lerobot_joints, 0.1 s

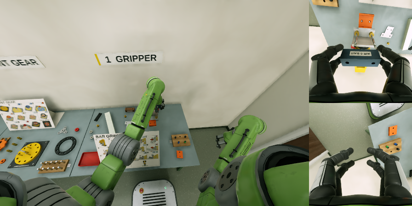R joints 50 -42 90 60 52 -138 -67, 300 -456 1021, 0 0 -100, 35 94 0, 32, tips 18 -24 147, 18 24 147, -18 24 147, -18 -24 146. L joints -30 9 66 40 39 -129 -14, 571 -45 1109, 26 1 -97, -4 100 -1, 82, tips 18 49 147, 18 -49 146, -18 -55 146, -18 55 146. Torso joints 840. Base. Camera 111 -8 1684, 65 -6 -76, -9 -100 0
{"right_j1.pos": 49.7, "right_j2.pos": -41.9, "right_j3.pos": 89.6, "right_j4.pos": 60.1, "right_j5.pos": 52.2, "right_j6.pos": -137.7, "right_j7.pos": -67.1, "right_grip.pos": 25, "right_thumb_x.pos": 18.4, "right_thumb_y.pos": -23.9, "right_thumb_z.pos": 146.8, "right_index_x.pos": 18.4, "right_index_y.pos": 23.7, "right_index_z.pos": 146.5, "right_middle_x.pos": -18.4, "right_middle_y.pos": 24.2, "right_middle_z.pos": 146.5, "right_ring_x.pos": -18.4, "right_ring_y.pos": -24.1, "right_ring_z.pos": 146.2, "left_j1.pos": -29.8, "left_j2.pos": 9.2, "left_j3.pos": 66.4, "left_j4.pos": 40.2, "left_j5.pos": 38.5, "left_j6.pos": -128.9, "left_j7.pos": -14.0, "left_grip.pos": 65, "left_thumb_x.pos": 18.4, "left_thumb_y.pos": 49.0, "left_thumb_z.pos": 146.8, "left_index_x.pos": 18.4, "left_index_y.pos": -48.9, "left_index_z.pos": 146.5, "left_middle_x.pos": -18.4, "left_middle_y.pos": -54.5, "left_middle_z.pos": 146.1, "left_ring_x.pos": -18.4, "left_ring_y.pos": 54.7, "left_ring_z.pos": 146.0, "t1.pos": 839.8, "forward.pos": 0.0, "left.pos": 0.0, "turn_left.pos": 0.0}

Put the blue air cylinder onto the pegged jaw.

{"right_j1.pos": 49.8, "right_j2.pos": -42.6, "right_j3.pos": 91.1, "right_j4.pos": 59.2, "right_j5.pos": 52.1, "right_j6.pos": -137.6, "right_j7.pos": -67.3, "right_grip.pos": 25, "right_thumb_x.pos": 18.4, "right_thumb_y.pos": -23.5, "right_thumb_z.pos": 146.8, "right_index_x.pos": 18.4, "right_index_y.pos": 23.6, "right_index_z.pos": 146.6, "right_middle_x.pos": -18.4, "right_middle_y.pos": 24.2, "right_middle_z.pos": 146.4, "right_ring_x.pos": -18.4, "right_ring_y.pos": -24.2, "right_ring_z.pos": 146.2, "left_j1.pos": -27.8, "left_j2.pos": 9.4, "left_j3.pos": 64.7, "left_j4.pos": 42.7, "left_j5.pos": 39.0, "left_j6.pos": -129.2, "left_j7.pos": -18.4, "left_grip.pos": 65, "left_thumb_x.pos": 18.4, "left_thumb_y.pos": 48.5, "left_thumb_z.pos": 146.8, "left_index_x.pos": 18.4, "left_index_y.pos": -48.5, "left_index_z.pos": 146.2, "left_middle_x.pos": -18.4, "left_middle_y.pos": -9.7, "left_middle_z.pos": 140.0, "left_ring_x.pos": -18.4, "left_ring_y.pos": 8.8, "left_ring_z.pos": 139.0, "t1.pos": 836.4, "forward.pos": -0.1, "left.pos": 0.0, "turn_left.pos": 0.0}
